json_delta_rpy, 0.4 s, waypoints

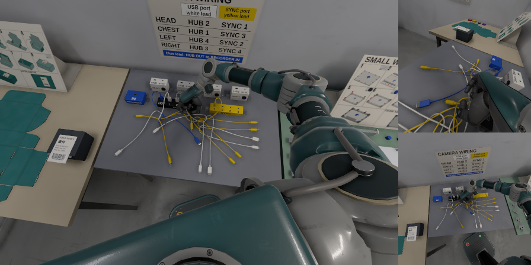R 501 -105 65, -40 10 -91, 34 94 -5, 8, tips 18 30 106, 18 64 108, 7 44 74, -10 40 66, -21 39 60. Base. Head -18 65. Camera 111 -23 741, 39 -13 -91, -31 -95 0

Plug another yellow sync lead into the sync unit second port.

{"arm": {"position": {"x": -6.9, "y": -4.7, "z": -26.6}, "rotation": {"roll": 4.0, "pitch": 2.3, "yaw": 4.2}, "thumb": {"thumb_x": 0.0, "thumb_y": -0.5, "thumb_z": 0.9}, "index": {"index_x": -0.3, "index_y": 0.3, "index_z": -0.1}, "middle": {"middle_x": 0.0, "middle_y": 0.1, "middle_z": 0.0}, "ring": {"ring_x": -0.1, "ring_y": 0.0, "ring_z": -0.2}, "little": {"little_x": -0.2, "little_y": 0.0, "little_z": -0.3}}, "base": {"forward": 0.0, "left": -0.1, "turn_left": 0.0}}
